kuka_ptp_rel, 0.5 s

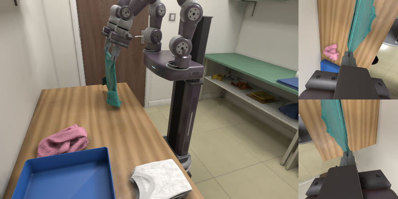R joints -14 -8 22 120 -10 28 -68, 393 -127 1087, 33 0 -94, 94 0 33, 4. L joints -18 -12 30 114 -11 30 -63, 394 102 1086, 33 -1 -94, -94 1 -33, 3. Torso joints 735. Base. Camera 567 1019 1326, -35 -82 -45, -93 36 5

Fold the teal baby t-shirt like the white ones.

R: PTP_REL {A1 -2.28, A2 -10.27, A3 -4.59, A4 5.72, A5 -2.84, A6 3.30, A7 3.80}
R: GRIP(5.9)
L: PTP_REL {A1 -3.61, A2 -6.78, A3 -9.72, A4 9.00, A5 -5.90, A6 2.50, A7 7.65}
L: GRIP(5.2)
SET_torso({t1 -1.7})
